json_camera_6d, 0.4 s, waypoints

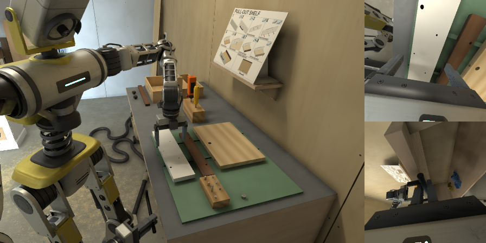R -96 322 743, 68 -33 65, -2 88 48, 11. L -48 80 958, -2 88 47, 94 -15 31, 105. Base. Camera 1431, 2 -88 -48
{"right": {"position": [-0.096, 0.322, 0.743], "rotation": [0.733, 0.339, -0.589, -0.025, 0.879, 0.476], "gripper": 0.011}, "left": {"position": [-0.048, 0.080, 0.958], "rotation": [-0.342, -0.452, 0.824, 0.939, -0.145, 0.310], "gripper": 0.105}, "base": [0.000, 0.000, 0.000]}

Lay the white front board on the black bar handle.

{"right": {"position": [-0.096, 0.322, 0.743], "rotation": [0.733, 0.341, -0.588, -0.025, 0.878, 0.478], "gripper": 0.000}, "left": {"position": [-0.048, 0.084, 0.961], "rotation": [-0.334, -0.455, 0.825, 0.942, -0.138, 0.305], "gripper": 0.105}, "base": [0.000, 0.000, 0.000]}
